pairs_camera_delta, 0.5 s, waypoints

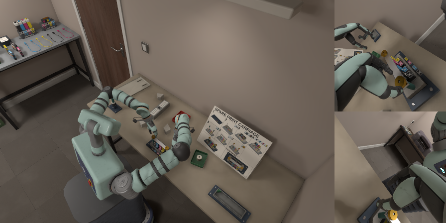R 55 239 1358, 2 67 74, -51 64 -57, 24, tips 13 13 105, 13 63 106, 5 36 62. L -97 160 1466, 1 67 74, -71 -51 48, 21, tips 13 -16 104, 13 -63 105, 5 -36 62. Base. Camera 1314, -1 -67 -74

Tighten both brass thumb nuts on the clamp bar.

R: position x=-60 y=-10 z=+45 rotation rx=+0.3 ry=-1.5 rz=-1.0 grip=-3 thumb thumb_x=+0 thumb_y=+3 thumb_z=+0 index index_x=+0 index_y=+0 index_z=+0 middle middle_x=+0 middle_y=+0 middle_z=+0 | L: position x=+0 y=+0 z=+0 grip=-1 thumb thumb_x=+0 thumb_y=+0 thumb_z=+0 index index_x=+0 index_y=+1 index_z=+0 middle middle_x=+0 middle_y=-1 middle_z=+0 | base forward=+0 left=-1 turn_left=+0.0
